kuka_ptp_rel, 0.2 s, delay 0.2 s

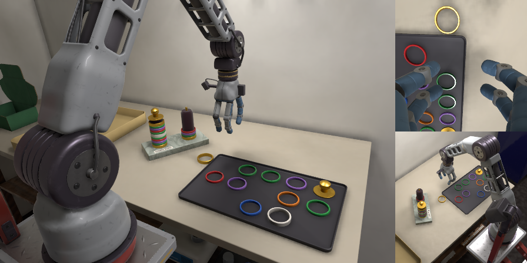R joints 5 29 108 0 44 -7, 809 -44 139, 0 0 -100, 100 4 0, 54, tips 19 -35 147, 18 35 147, -18 35 146, -18 -35 146. Torso joints 406. Base. Camera 60 -411 524, 75 49 -44, 52 -85 -7

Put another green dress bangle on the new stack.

PTP_REL {A1 4.54, A2 1.55, A3 0.89, A4 0.25, A5 -2.41, A6 -3.55}
GRIP(53.8)
